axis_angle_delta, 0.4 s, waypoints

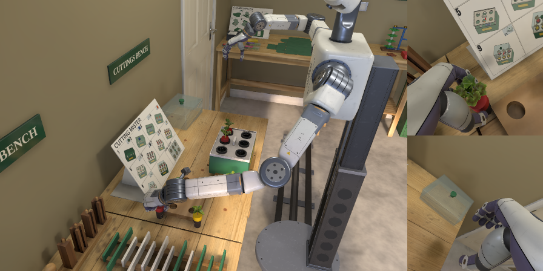R 500 -383 1181, 0 0 -100, 100 0 0, 65, tips 15 7 125, 21 87 125, 4 87 125, -12 88 122, -27 88 109. L 608 445 858, 1 -26 -97, -99 16 -5, 35, tips 15 -22 124, 24 -71 126, 7 -72 125, -10 -40 66, -21 -39 60. Base. Camera 227 1280 1771, 21 -81 -54, -96 -26 2

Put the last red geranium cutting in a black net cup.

right position: 0.0 0.0 0.0; gripper: 6.5; thumb: 0.1 -0.1 0.0; middle: 0.0 0.0 0.0; ring: 0.0 0.0 0.0; little: 0.0 0.2 0.0
left position: 0.0 0.0 0.0; gripper: 1.7; thumb: 0.0 -0.2 0.0; index: 0.0 0.4 0.0; middle: 0.0 0.6 0.0; ring: -0.1 0.0 0.0; little: 0.0 0.0 -0.1
base: 0.0 0.0 0.0
